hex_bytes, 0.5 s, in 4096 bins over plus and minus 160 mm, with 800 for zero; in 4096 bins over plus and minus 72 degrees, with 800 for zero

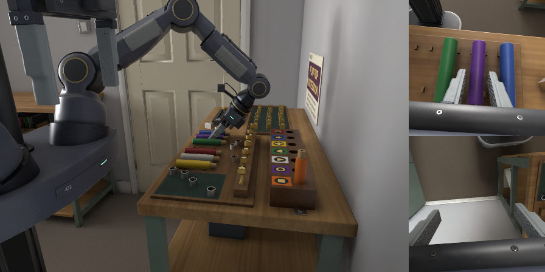R -142 44 339, 0 100 0, 22 0 98, 110. L 23 310 927, -63 76 14, 21 0 98, 32. Base. Camera 1136, -1 32 95, 100 3 0

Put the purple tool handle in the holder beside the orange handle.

8008008008008008000008337F97B580B7F4809E7A800800800
